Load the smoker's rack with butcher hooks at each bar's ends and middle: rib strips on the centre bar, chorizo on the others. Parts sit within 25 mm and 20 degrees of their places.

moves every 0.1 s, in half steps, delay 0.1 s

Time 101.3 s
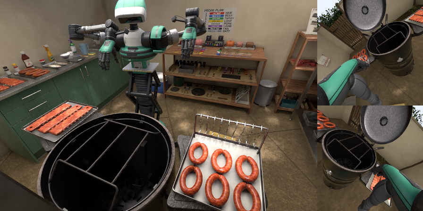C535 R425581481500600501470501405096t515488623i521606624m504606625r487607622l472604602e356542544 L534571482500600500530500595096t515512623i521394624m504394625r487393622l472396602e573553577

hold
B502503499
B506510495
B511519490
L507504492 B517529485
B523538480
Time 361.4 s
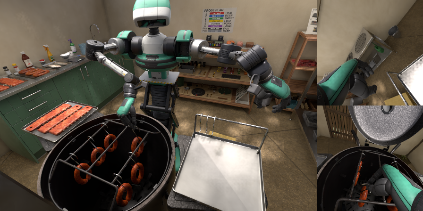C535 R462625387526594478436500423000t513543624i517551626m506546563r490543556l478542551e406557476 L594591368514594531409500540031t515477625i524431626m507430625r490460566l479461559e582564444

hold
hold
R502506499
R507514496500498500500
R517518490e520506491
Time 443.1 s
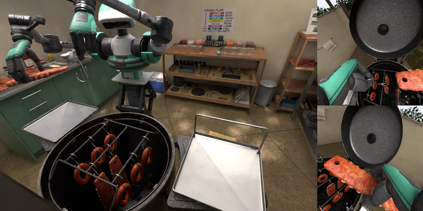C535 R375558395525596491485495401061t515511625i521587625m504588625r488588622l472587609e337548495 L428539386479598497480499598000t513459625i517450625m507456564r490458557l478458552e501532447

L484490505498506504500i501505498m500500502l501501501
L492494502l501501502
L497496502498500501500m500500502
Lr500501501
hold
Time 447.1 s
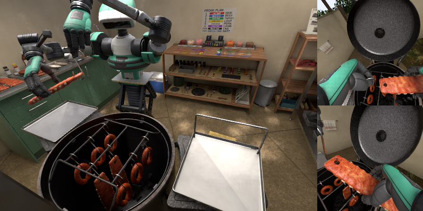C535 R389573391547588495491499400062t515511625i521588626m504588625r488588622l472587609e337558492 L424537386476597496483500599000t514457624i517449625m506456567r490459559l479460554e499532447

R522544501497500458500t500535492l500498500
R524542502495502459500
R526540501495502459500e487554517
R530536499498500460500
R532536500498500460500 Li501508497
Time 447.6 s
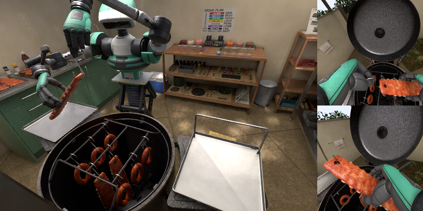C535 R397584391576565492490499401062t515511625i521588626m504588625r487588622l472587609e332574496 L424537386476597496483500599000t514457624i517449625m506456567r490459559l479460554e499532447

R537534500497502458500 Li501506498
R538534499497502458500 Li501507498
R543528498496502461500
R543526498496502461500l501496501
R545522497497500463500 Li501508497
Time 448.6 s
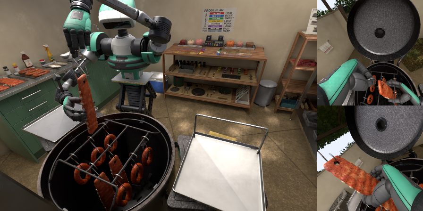C535 R419595389599506489489500401062t514511625i521587626m504588625r487588622l472587609e346605498 L424537386476597496483500599000t513458625i517449625m506456567r490459559l479460554e499532447

R534506494498500485500l500498500
R526504497497500488500 L501498502
R515500498
hold
R498498501t503535492l500496501
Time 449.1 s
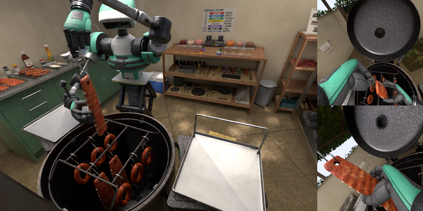C535 R426596387599495489489498401062t514511625i521587626m504588625r487588622l472587609e355612496 L424537386476597496483500599000t513458625i517449625m506456567r490459559l479460554e499532447

hold
R499500503t502527495i500485499m500493499r500496500l500497501
R501500502t500509499i500495500m500498500r500499500l500499500
Rt499500500i500501500m500501500r500501500l500501500
Rt499500500m500502500r500502500l500502500 Lt502492497i501508497
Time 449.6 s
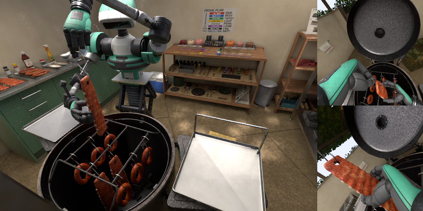C535 R426596387599496489489498401064t515509624i521588626m503588625r487588622l472587609e355612497 L424537386476597496483500599000t513458625i517449625m506456567r490459559l479460554e499532447

Rt499500500i500502500m500502500r500502500l500503500 Lt503491497i502510497m500500499r500499499
Rt501500500i500502500m500502500r500503500l500503500 Lt503490496i502511496m500500498r500499498l500499499
Rt501496500i500506500m500505500r500506500l500504499 Lt502489497i502512496m500500497l500499498
Rt501488499i500509500m501511499r500510500l500506497 Lt503487496i502513495r500499498
Rt501489500i500509500m501508500r500507500 Lm500499498
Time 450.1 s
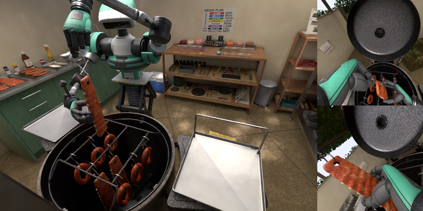C535 R426596387599495489489498401074t514505624i521594626m503593626r487594622l472592608e355612496 L424537386476597496483500599000t513459625i517451625m506456564r490458558l478459552e499532447

Rt501495500i500503500m501503500r500502500 Lt504485495r500499498
R498498501i500498500m500497500r500497500l500503499
R486500504t500503500i500496500m500496500r500496500
R469500506i500496500m500496500
R443502514m500498500e472500519
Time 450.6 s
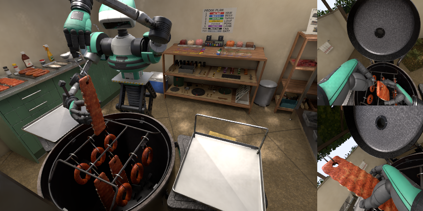C535 R424596387599496489489498401083t515498624i521597626m504597625r487596622l472596607e355612497 L424537386476597496483500599000t512459625i518451625m506455563r490457556l478459551e499532447

R426502524e461502532
R420504549e448510553
R426504572e441516571
R431504588e439514586 L500498504499502498500
R435502595 L503502505498506497500
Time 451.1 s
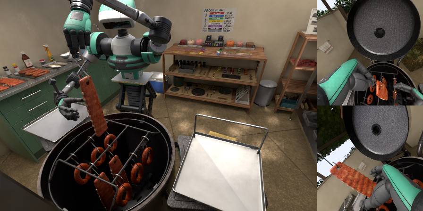C535 R405597399599496488488499401081t515499624i521595626m504595625r487595622l472596606e344614508 L424537386476597496483500599000t512459625i518451625m506455563r490457556l478459551e499532447

R438502596 L505508504498512492500t506485495i501511496l500499499
R444504590 L505516504495516487500e510500501
R456504572 L505526504493522481500
R471502549 L506532506491528477500
R484500525 L508534507493530476500
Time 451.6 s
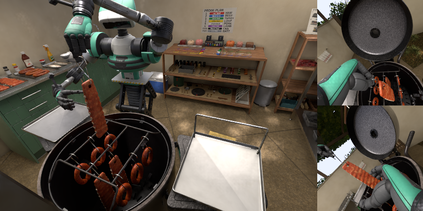C535 R391598420599496488488499401081t515499624i521595626m504595625r487595622l472596606e332615531 L426543387487599495498505600000t513459625i517451625m506455563r490457556l478458550e502533446

L508536507493530476500
R501498502 L507542505493526481500
L506550506494518485500
L505560509497512490500e524520498
L502572508e526524497
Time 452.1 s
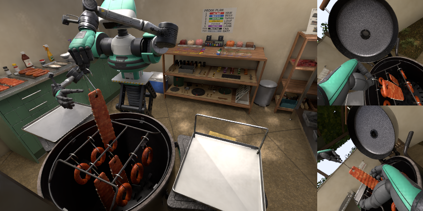C535 R389598422599495489489499401081t515499624i521595626m504595625r487595622l472596606e331615534 L428555388503599490521509597000t514459625i517451625m506455563r490457556l478458550e507538445

L504586507499502498500e525530495
L504598507e527538494
L505608509e525540495
L503608510e520540495
L503610510e518544494
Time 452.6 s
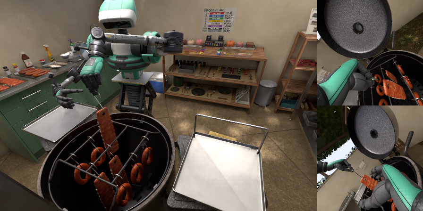C535 R389598422599495489489499401081t515499624i521595626m504595625r487595622l472596606e331615534 L429581390505599490523509597000t514459625i517451625m506455563r490457556l478458550e514546444

L502610508e513540495
L504606507e510534497
L504600507
L504588507
L504570507
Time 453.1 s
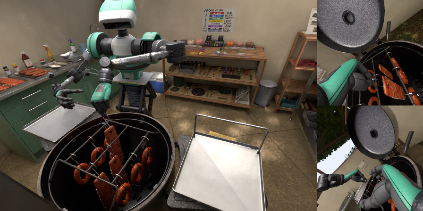C535 R389598422599495489489499401081t515499624i521595626m504595625r487595622l472596606e331616534 L430609392505599490524509597000t514459625i517451625m506455563r490457556l478458550e517557443

L506552515
L512540521
L515528526
L518520527
L513510523
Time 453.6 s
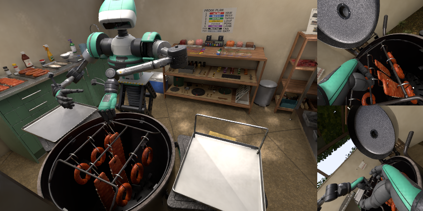C535 R389598422599495489489499401081t515499624i521595626m504595625r487595622l472596606e331615534 L433622397504599490524509597000t514459625i517451625m506455563r490457556l478458550e520563444

L509506516e506494503
Re498494501 L504502507e501494502
hold
hold
hold
